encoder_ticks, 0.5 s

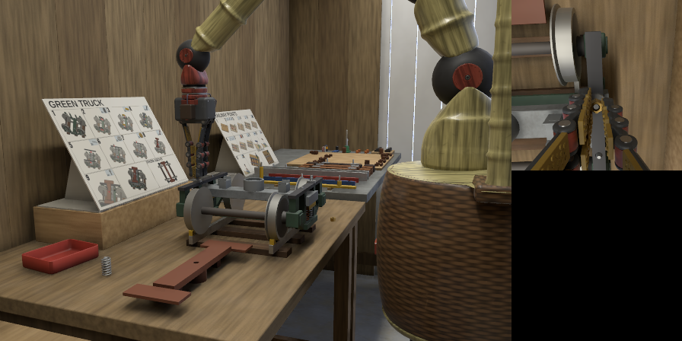R joints -3 21 30 82 0 47 -86, 649 35 176, 0 0 -100, 100 0 0, 11. Torso joints 259. Base. Camera 62 1103 364, 37 -92 -16, -93 -37 -1
2011,2291,2386,2976,2047,2583,1065,11,259,0,0,2048

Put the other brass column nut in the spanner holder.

2010,2290,2386,2977,2045,2584,350,7,259,0,0,2048
